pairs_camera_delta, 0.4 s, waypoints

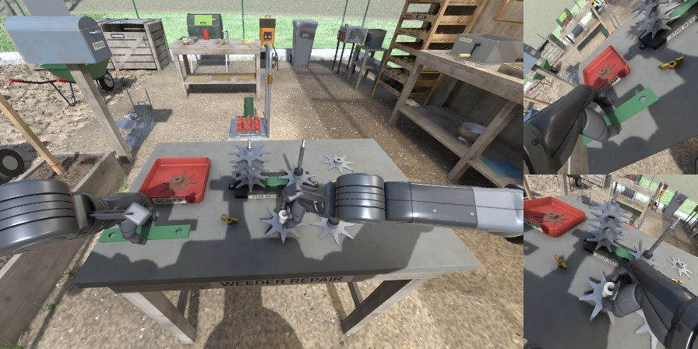R 57 109 503, -34 73 59, -13 -66 74, 12, tips 15 28 124, 15 65 125, 7 44 67, -9 40 60, -21 40 54. L -257 124 445, -1 75 66, 5 66 -75, 25, tips 16 -26 125, 24 -66 126, 6 -66 126, -10 -43 56, -22 -42 51. Base. Head -3 34. Camera 454, 1 -75 -66

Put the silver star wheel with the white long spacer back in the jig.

R: position x=+2 y=-78 z=-68 grip=-12 thumb thumb_x=+2 thumb_y=+16 thumb_z=-5 index index_x=+3 index_y=-15 index_z=-5 middle middle_x=+0 middle_y=+1 middle_z=-5 ring ring_x=-1 ring_y=+0 ring_z=-3 little little_x=+0 little_y=+1 little_z=-3 | L: position x=+0 y=-1 z=-1 grip=-15 thumb thumb_x=+1 thumb_y=-20 thumb_z=-6 index index_x=-1 index_y=+12 index_z=-3 middle middle_x=-1 middle_y=+8 middle_z=-3 ring ring_x=+0 ring_y=+1 ring_z=+0 little little_x=+0 little_y=+0 little_z=+0 | base forward=+0 left=+0 turn_left=+0.0 | head pan=-0.1 tilt=-0.1
